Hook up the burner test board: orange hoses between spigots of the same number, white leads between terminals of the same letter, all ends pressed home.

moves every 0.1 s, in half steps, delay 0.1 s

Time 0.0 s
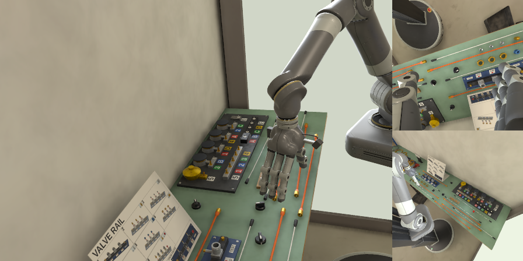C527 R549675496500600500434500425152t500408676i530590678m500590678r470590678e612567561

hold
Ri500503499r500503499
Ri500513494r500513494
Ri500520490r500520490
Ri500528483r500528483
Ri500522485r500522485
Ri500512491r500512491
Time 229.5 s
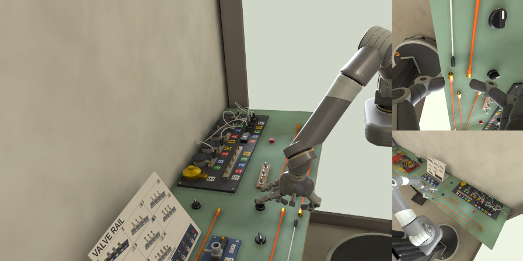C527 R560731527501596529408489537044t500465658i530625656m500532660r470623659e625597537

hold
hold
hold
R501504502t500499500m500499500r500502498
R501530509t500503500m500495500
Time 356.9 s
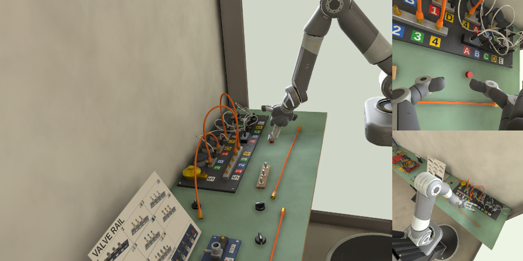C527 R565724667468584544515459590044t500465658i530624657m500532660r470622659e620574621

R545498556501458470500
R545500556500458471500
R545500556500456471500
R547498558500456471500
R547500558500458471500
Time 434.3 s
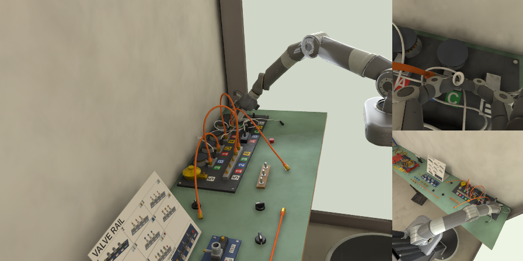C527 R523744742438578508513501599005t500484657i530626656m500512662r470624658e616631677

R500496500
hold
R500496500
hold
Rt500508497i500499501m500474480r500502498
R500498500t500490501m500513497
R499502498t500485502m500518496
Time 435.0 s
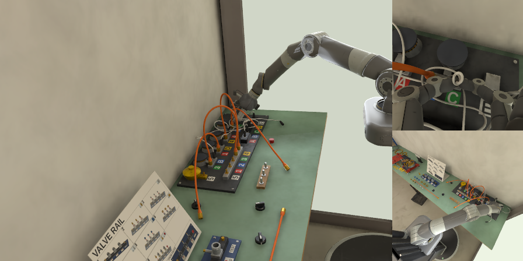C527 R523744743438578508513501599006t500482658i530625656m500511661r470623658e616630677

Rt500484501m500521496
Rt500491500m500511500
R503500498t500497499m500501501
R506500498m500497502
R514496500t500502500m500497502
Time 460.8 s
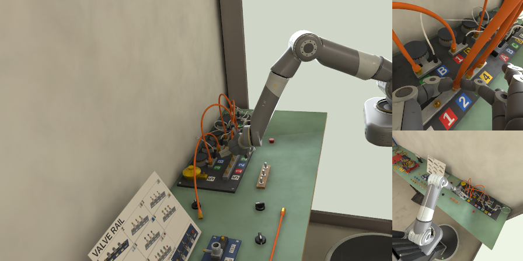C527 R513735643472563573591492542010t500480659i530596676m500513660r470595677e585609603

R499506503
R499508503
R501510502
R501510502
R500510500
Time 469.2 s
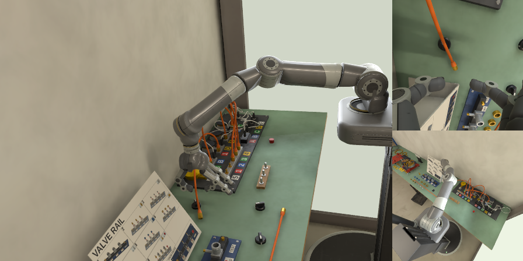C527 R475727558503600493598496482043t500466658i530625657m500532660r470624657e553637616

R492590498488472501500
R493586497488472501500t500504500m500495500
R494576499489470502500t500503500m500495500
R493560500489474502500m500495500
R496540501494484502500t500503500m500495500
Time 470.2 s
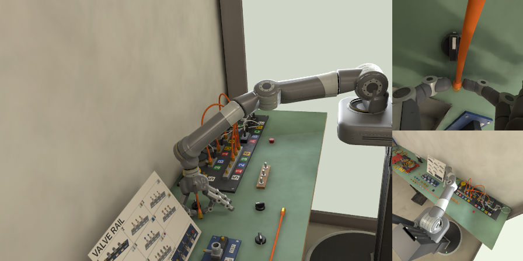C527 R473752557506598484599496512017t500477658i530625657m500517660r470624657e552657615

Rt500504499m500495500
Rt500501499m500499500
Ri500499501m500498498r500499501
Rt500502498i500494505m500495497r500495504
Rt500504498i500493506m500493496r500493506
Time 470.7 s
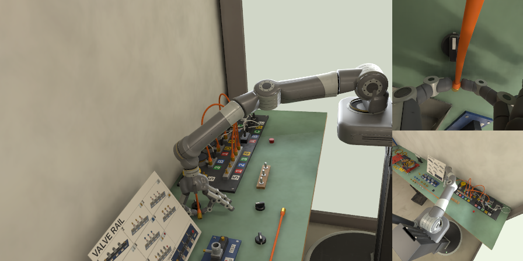C527 R473752557506598484599496512013t500478658i530623658m500514659r470623658e552657615

Ri500492506r500492506
R501498502t500507497i500492506m500489495r500492506
R501488502t500515492i500492506m500478487r500492506
R502476503t500523486i500492505m500467475r500493505
R506460508t500525483i500492505m500464470r500492505
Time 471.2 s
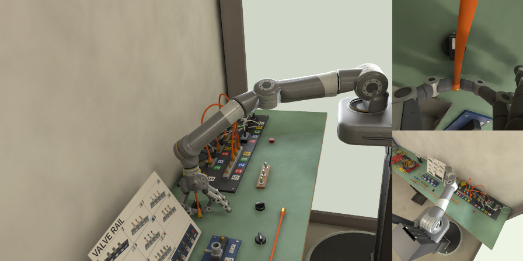C527 R473750557506598484599496512010t500480657i530611667m500513659r470611667e552655616

R510450515504498502500t500525484i500492505m500464472r500492505
R522448529511496509500t500522486i500492505m500467476r500492505
R535450541517494515500t500519489i500492505m500471480r500492505
R546450553524492518500t500516490i500491504m500474483r500491504e523408559
R552452559531490520500t500518489i500493504m500472480r500491504e529404546
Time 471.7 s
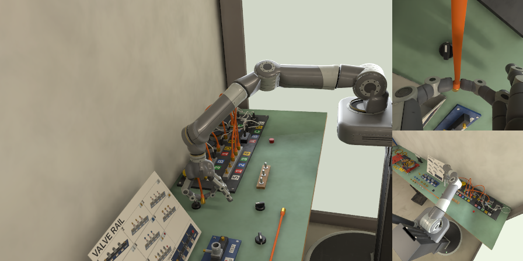C527 R480736567495600496598505517009t500480658i530599675m500513660r470599674e555636630

R557456563536486521500t500522486i500495502m500468475e532398526
R559458566543484521500t500524484i500497501m500465472e533402506
R560464571547486519500t500526482i500499500m500462468r500499500
R559474573549488512500
R559482576552488508500r500501500
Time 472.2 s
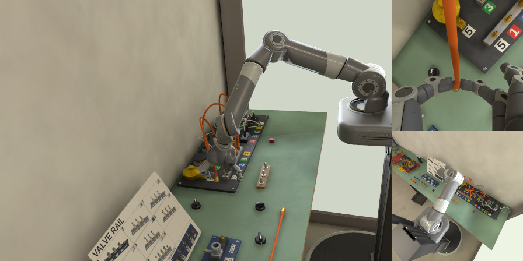C527 R496726587474591533593514534009t500481658i530594677m500513660r470593677e564610631

R559490581554492505500e509462453
R557494587554496502500e500482454
R549500597552498501500e496492459
R537508601543500500500e493504476
R516518595528502498500e492514503
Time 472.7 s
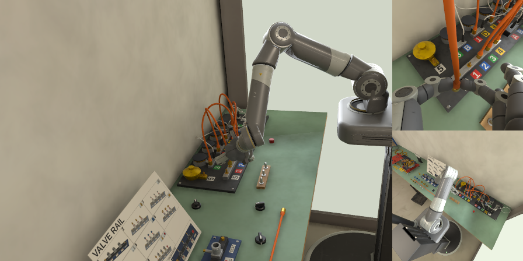C527 R510724613468566568590499543009t500481658i530594677m500513660r470594677e566604622

R502526585513502498500e494520523
R496530568e495520532
R494532545t500525483m500463469
R496530522t500522486i500498501m500466474r500498501
R498524508t500519488i500495502m500470478r500495502
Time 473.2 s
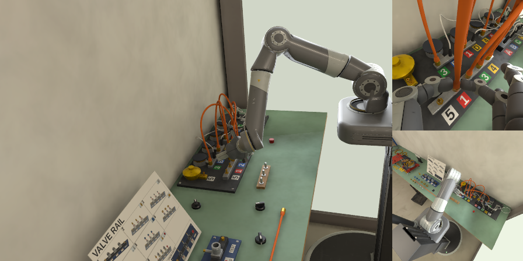C527 R509732629469562572591496542009t500481658i530594677m500513660r470594677e564610628

R499512503t500516491i500493502m500474483r500494502
Rt500512493i500496501m500479487r500496501
Ri500501500r500501500
Ri500505499r500503499
Ri500505498r500504498
R499502503
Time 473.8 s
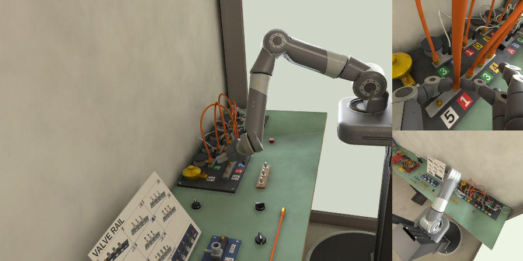C527 R509734630469562572591496542009t500480658i530592678m500513660r470591678e563611628

R497506507503500501500
R496510508504500502500
R498510504
R499508503
R501506504
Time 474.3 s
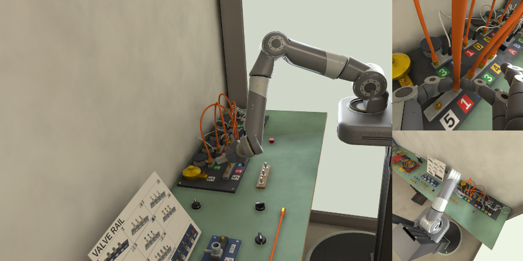C527 R508736631469560573591496542009t500480658i530593677m500513660r470593677e562613627

R499508503
R499508503
R501510502
R500512500
R500514500
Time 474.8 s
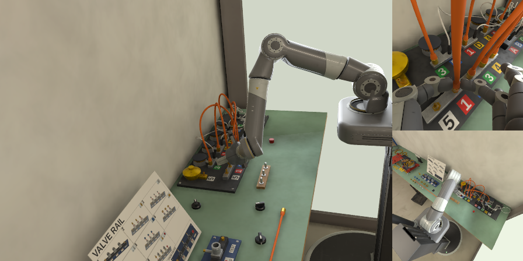C527 R508739631469560573591496542009t500480658i530593677m500513660r470593677e561615627

R502514499e496514505
R502516499t500515492i500501500m500476484r500502500
R500520500t500518489m500472480
R502520499t500520488m500469477r500501500
R502522499t500522486m500466473
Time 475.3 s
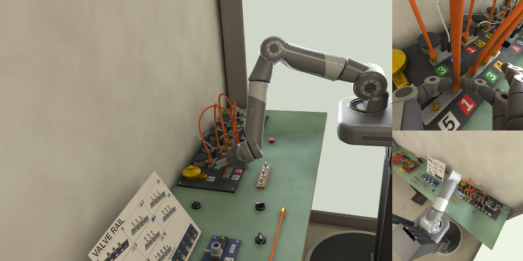C527 R508741632468560573591497542009t500481658i530595676m500513660r470595676e560618627

R502526499t500525483m500463470
R502532499t500526482m500462468
R501530497
R503534498
R503538498
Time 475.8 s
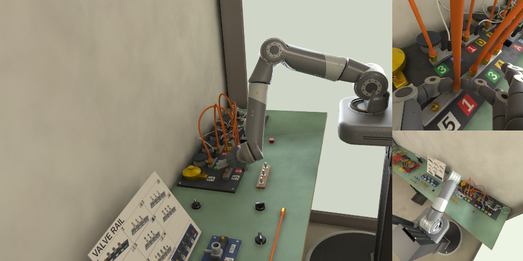C527 R508742632468560573591497542010t500481657i530594676m500514659r470595677e560619627

hold
hold
R503526498
R502514499e498508504
R500504500
R500496500
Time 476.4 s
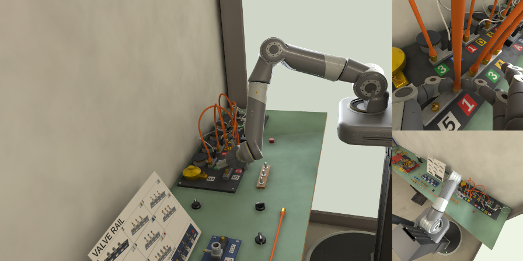C527 R508742632469561573591496542009t500481657i530594676m500514659r470595677e560618628

R500494500
Rt500524483i500499500m500463470r500499500
hold
Rt500525482m500461468
Rt500520487i500501500m500469477
R498498501t500507496m500488494
R498502501t500499500i500500501m500500501
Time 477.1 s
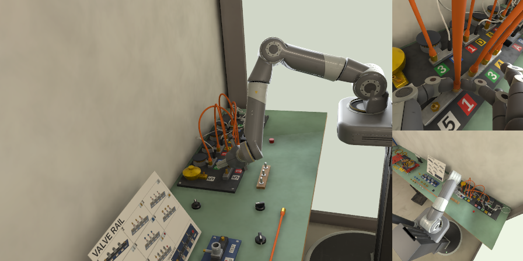C527 R508742632469561573591496542009t500481658i530594676m500514660r470593677e560618627

Rt500498500i500499500m500502500
R500502500t500497500m500503500
R504494492t500496499m500503499
R510482479t500488500i500515492m500512499r500514493
R516468463t500485501i500521489m500516500r500520489
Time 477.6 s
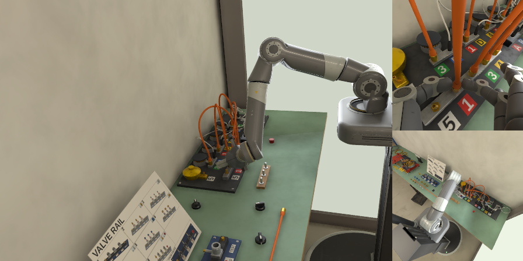C527 R508741631469560573591497542017t500477657i530594677m500518660r470594676e560616626

R522460451499498498500t500489500i500518490m500513500r500520488e509470477
R527454440501492494500t500494501i500516489r500516489e513462477
R531452435500482490500t500498500i500512490r500512491e518456480
R532458437500468483500i500510492r500509493e524456496
R530464444500458478500e525460512
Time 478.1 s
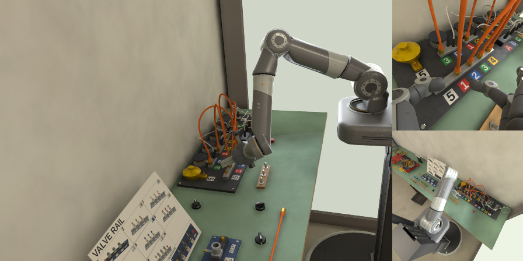C527 R515729615464563569585492552044t500465658i530620660m500532660r470620660e565605621

R527472450501456480500e524464518
R526476453504454481500r500502499e522470519
R526478453504454481500e523474520
R526478456505454482500e522474521
R526480456508454483500e520478518
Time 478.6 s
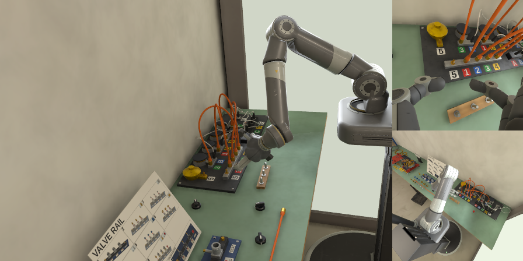C527 R523721600450569552552476582044t500465658i530624657m500532660r470625657e572596626

R525484454509454482500e517484515
R525488454509454482500e515486512
R527492455510454483500e510490510
R527496455512456482500e504498507
R526498453515456480500e501500504
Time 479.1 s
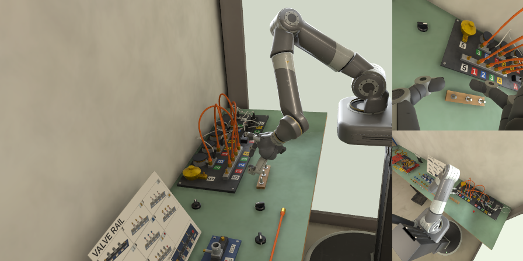C527 R530718587442574535506461592044t500465658i530624657m500532660r470623658e575593629

R526502453515458480500e498502501
R526504453516458477500e496506498
R526504453516460474500e493508497
R525504452516460474500e491510497
R525504452516460474500e489514498
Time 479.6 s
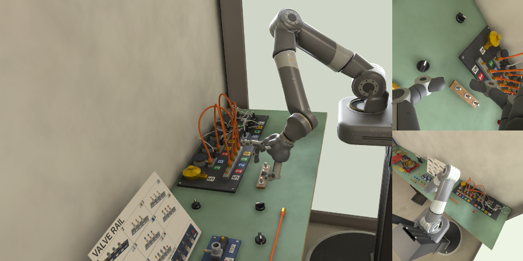C527 R537719574448581525461451578044t500465658i530624657m500532660r470623658e573595628

R525504452515462473500
R526506453513462469500
R523508453512462468500
R522512451512464468500e474536494
R523516453512464468500e469546490
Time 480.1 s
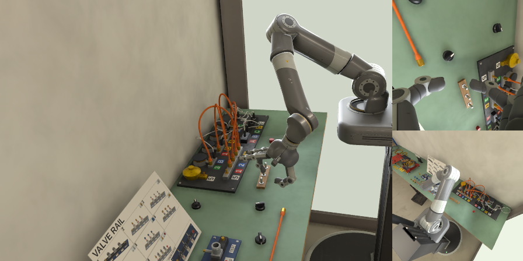C527 R545721560464591520423458549044t500465658i530624657m500532660r470623658e568601626

R522522451509462467500e468552488
R521528452508464468500e467556486
R519530456504468471500
R515530461502472474500
R513526469502476482500
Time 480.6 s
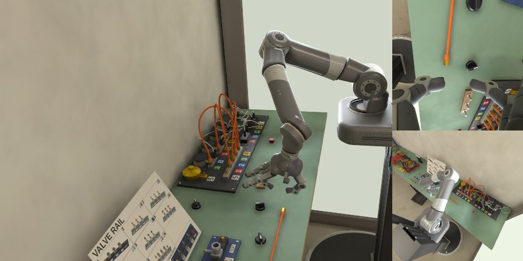C527 R551728547486597519403482517044t500465658i530624657m500532660r470623658e560616621

R510520476501484487500
R505510487498492494500
hold
hold
hold
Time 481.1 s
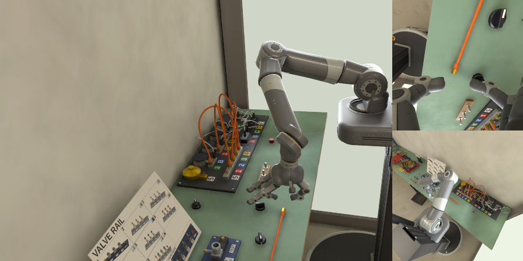C527 R553731543492598518401490506044t500465658i530624657m500532660r470623658e558620619

R499532506500498500500t500502500m500496500
R497562514500494500500t500503500m500495500e485548506
R497574517500492500500t500507500e483558511
R497574517500494500500m500495500e487554509
R497564514m500495500e491546504
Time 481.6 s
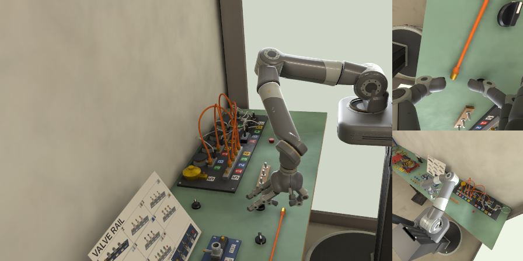C527 R552745546491598518400491502036t500469658i530624657m500528660r470623658e555632620

R497550509t500503500m500495500e493536504
R497532507t500503500m500495500
R499518503t500503500m500495500
R501508502t500504500m500495500
Rt500503500m500495500
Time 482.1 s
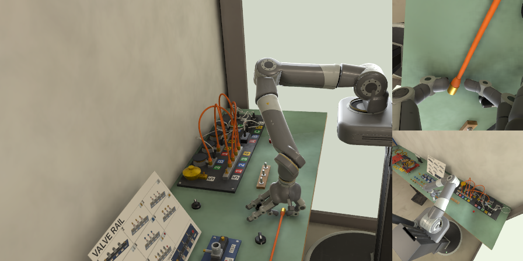C527 R552755547491598518400491501023t500474657i530624657m500521660r470623658e554637621

Rt500503500m500495500
Rt500503500m500495500
R498502501t500504500m500495500
Rt500504501m500500501
Rt500500501i500499501m500498499r500501499
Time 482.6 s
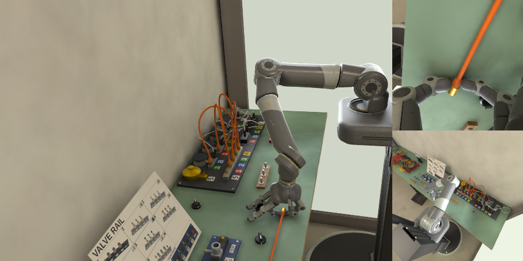C527 R552755547491598518400491501014t500478657i530624657m500515660r470623658e554637621

Rt500500499i500495504m500496497r500497502
R498496501513502501500t500500499i500493506r500495505
R498490501524504503500t500502500i500493506m500495498r500494505
R498484497529506504500i500492506r500497503
R497482499531508503500r500496503
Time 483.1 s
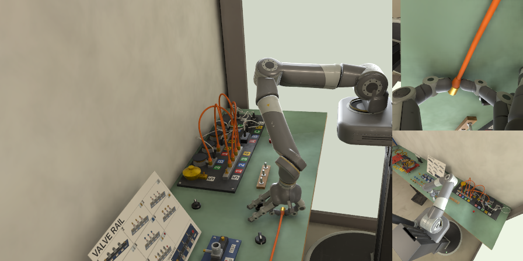C527 R552753548490595529401489502013t500478657i530618663m500514659r470617664e554633609

R498482501531510503500t500503499m500496499r500497502e508486415
R500484500531512503500i500496503
R499484498530512501500i500495503
R497484499530514501500
R498490501529514500500
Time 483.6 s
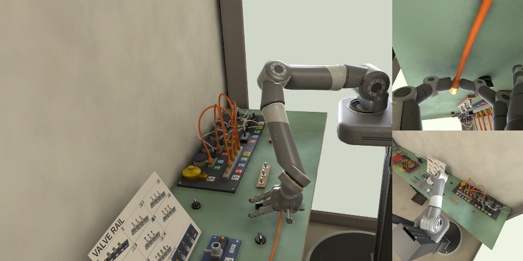C527 R551749548493583556402485510011t500478658i530609669m500513660r470609669e557631586

R498496501529514497500t500504498i500497501
R498500501528516495500i500498501
R497500499527514496500t500503499i500501499r500506496
R500500500518508498500i500503498
Ri500504498r500506495
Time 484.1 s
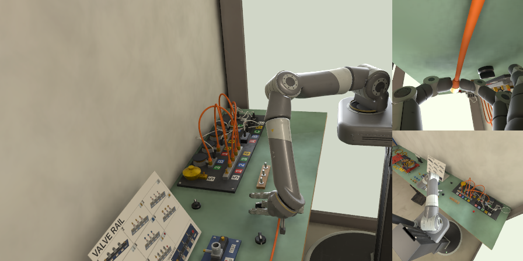C527 R551747549504566575403484519011t500478658i530606670m500513660r470611668e561637570

hold
hold
hold
R501490504t500504498i500501499m500496499r500506495
R503476508500502500500t500508496m500490496
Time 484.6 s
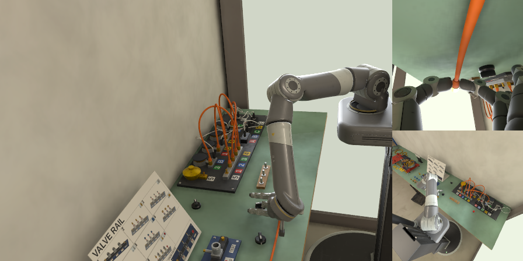C527 R551747549505565576403484519011t500478658i530610668m500513660r470610669e561636570

R503460512501504502500t500512493i500497502m500484491r500504497
R507450517502504503500t500514492i500492505m500481489r500502499e502458521
R511442527505500511500t500515491i500492505m500479487r500499500
R515436533508496523500t500518489i500492504m500475484
R518436534509492538500t500520487i500494503m500472481r500498501
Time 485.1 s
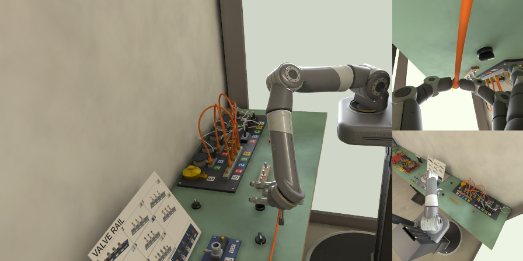C527 R553734555501564577405477520010t500479658i530603672m500512660r470610669e564621573

R518440534507488546500t500522485i500494503m500469477r500493504
R518448534498488547500t500524482i500495502m500466473r500492505e541422496
R516454530488490549500t500526480i500496502m500463469e540426509
R515458529483494550500r500495503e542430508
R514462524482496551500t500528479m500461468e545438499
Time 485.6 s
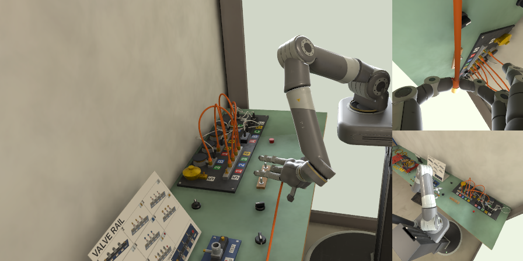C527 R556719564466558574423437514008t500480658i530596676m500512660r470602674e575599574

R513466523480498550500t500527481
R511466524480502550500
R512468525479506551500
R512472525476508550500
R511474527478510549500
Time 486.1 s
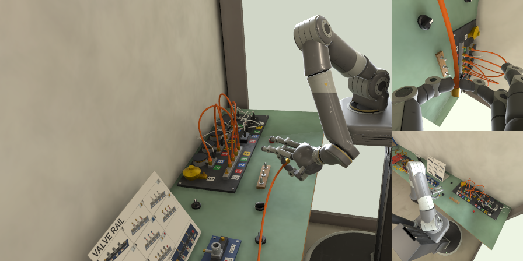C527 R559710570440549563461413530007t500482657i530595676m500512660r470599675e589587569

R511476527477514547500e532490469
R511478527475518546500e528496469
R511482531475520546500e528502467
R512486533477522545500e525506466
R512488533476524543500e522506468
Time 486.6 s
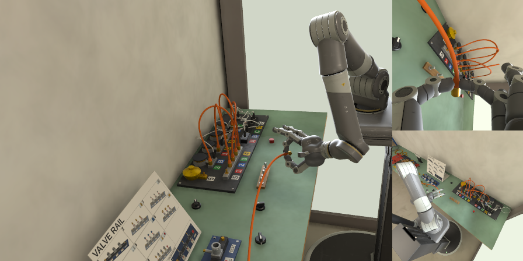C527 R562704578430534563507416553007t500482657i530595676m500512660r470599675e597586560

R510488532473526542500
R511490534473528538500
R511492534471530536500
R512492535471534536500
R512490535471536532500
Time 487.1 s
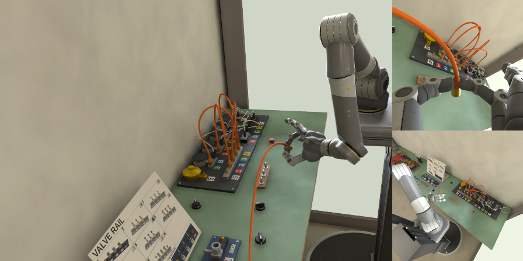C527 R565701588437526573551443564007t500482657i530595676m500512660r470599675e602585556

R511490538470536530500
R511490541470538527500t500525482m500460465e503472537
R512488543470540523500t500526482m500459463e504466548
R510488544469540521500e510458558
R511486545470542520500
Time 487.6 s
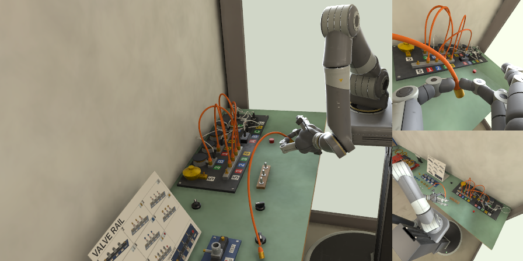C527 R569698599458535584583478551006t500483657i530595676m500512662r470599675e604577567

R515486550474544515500
R516484559478546510500
R518482573487546506500
R513480580497540502500
R478482561500514500500
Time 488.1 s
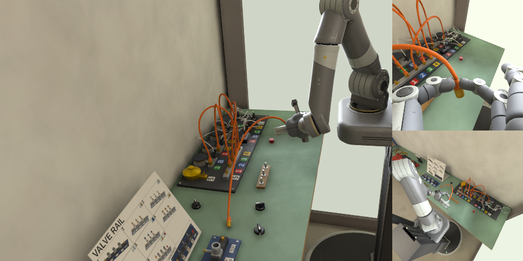C527 R574694616490549587599495514006t500483657i530595676m500512662r470599675e608569583

R437488528498488501500
R410494491498470501500
R395498463500460500500
R391502450498454501500
R391502450498450501500
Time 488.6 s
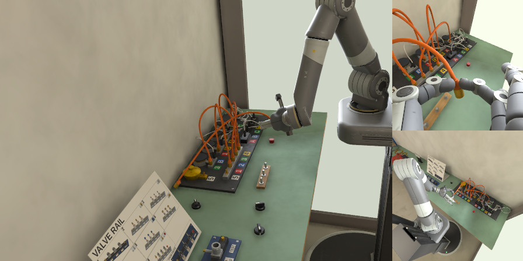C527 R553692617475550583595495531006t500483657i530595676m500512662r470599675e605569585

R394502454498448501500
R389504454498448501500e484504516
R389506457498448501500e477506520
R388508460498450501500
R388510463498452501500
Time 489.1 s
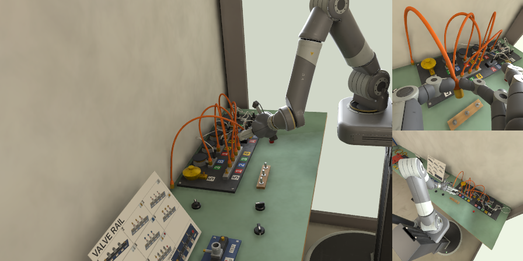C527 R522693606442551563572495570006t500483657i530595676m500512662r470599675e600571588

R385512466498456501500
R384520479498466501500
R387528494499476503500
R391542511
R402558523502494503500
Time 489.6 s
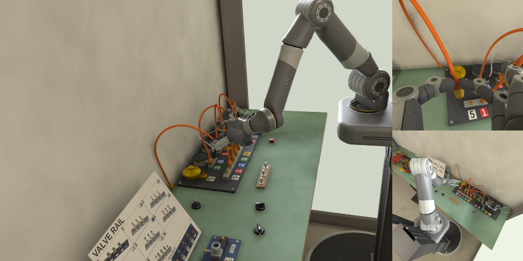C527 R491699601426550544549496587006t500483657i530595676m500512662r470599675e585581592

R426582526
R449600525501496502500
R474600522e436580509
R493592522
R507576522
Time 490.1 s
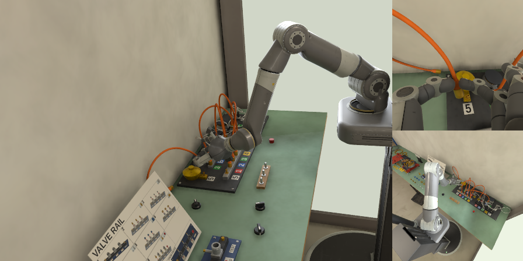C527 R475722610425549544548495588006t500483657i530595676m500512662r470599675e567601594

R516560520
R517542518t500525483i500499500m500459465
R513530515t500522486i500495502m500463470r500497501
R507516507t500520488i500492503m500467475r500494503
R503504501500500500500t500517490i500492503m500471479r500494503
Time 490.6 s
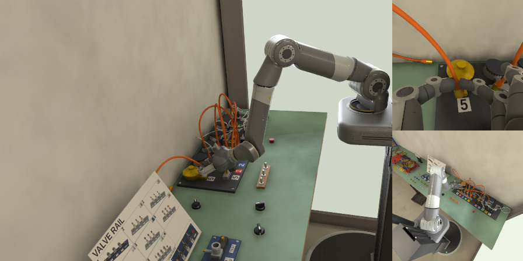C527 R478735615424548543547495588005t500483658i530592677m500512662r470598676e563609595

Rt500514493i500496501m500475484
Ri500502499r500500499
Rt500516490i500505498m500473480r500502498
R500500500t500514492i500505498m500477484
Ri500504499r500499500
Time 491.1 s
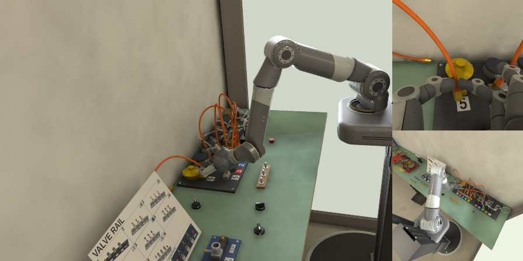C527 R478735614424548543547495588003t500484658i530590678m500510662r470594677e563609595

Ri500503499r500499500
hold
R497496492
R493490486498498501500
R490484478
R489482473497498502500
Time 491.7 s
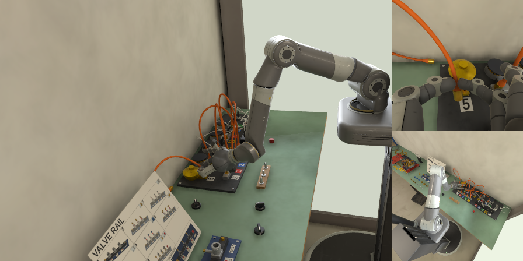C527 R477733612423548542546496589003t500484658i530593677m500510662r470593676e564608594

R489474469497496502500
R491462470498494504500
R496446473496492505500t500515491i500501500m500475482r500501500
R504434481495492503500t500517489m500471479
R509422489495492503500t500520487m500468475
